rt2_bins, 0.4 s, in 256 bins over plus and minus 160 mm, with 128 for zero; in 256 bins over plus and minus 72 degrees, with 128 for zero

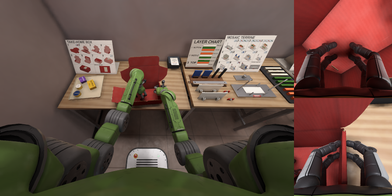R 633 -104 48, 79 12 -61, 11 -99 -6, 7, tips 18 -10 144, 18 13 143, -18 15 143, -18 -15 144. L 568 58 18, 1 -3 -100, -60 -80 2, 30, tips 19 23 146, 18 -23 147, -18 -23 146, -18 23 147. Base. Head 0 57. Camera 99 -2 723, 54 0 -84, 0 -100 0

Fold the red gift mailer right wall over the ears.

0 128 130 125 123 128 128 255 128 128 128 127 127 127 127 128 128 127 128 128 128 128 128 128 128 128 194 128 128 128 128 128 128 128 128 128 128 128 128 128 128 128 128 128
